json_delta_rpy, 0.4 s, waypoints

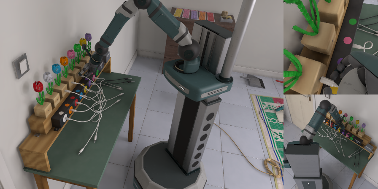R 533 -358 244, 79 5 -61, -49 -53 -69, 10, tips 18 29 107, 17 65 108, 6 43 74. Base. Camera 877 856 1040, -44 -68 -59, -86 50 7

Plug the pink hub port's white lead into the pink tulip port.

{"arm": {"position": {"x": -3.5, "y": -0.1, "z": -2.6}, "rotation": {"roll": 0.8, "pitch": 3.5, "yaw": 3.1}, "thumb": {"thumb_x": 0.0, "thumb_y": 0.9, "thumb_z": 0.0}, "index": {"index_x": -0.2, "index_y": -0.9, "index_z": -0.2}, "middle": {"middle_x": -0.1, "middle_y": 0.6, "middle_z": 2.8}}, "base": {"forward": 0.3, "left": 0.0, "turn_left": 0.0}}
